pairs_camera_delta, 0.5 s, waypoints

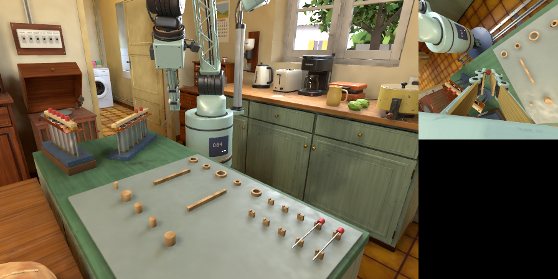R -122 -130 885, -3 71 71, 2 71 -71, 12. Base. Camera 426, 0 -94 -34

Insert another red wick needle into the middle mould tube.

position x=-154 y=-88 z=+103 rotation rx=-14.3 ry=+21.5 rz=-17.3 grip=-6 | base forward=+0 left=+0 turn_left=+0.0
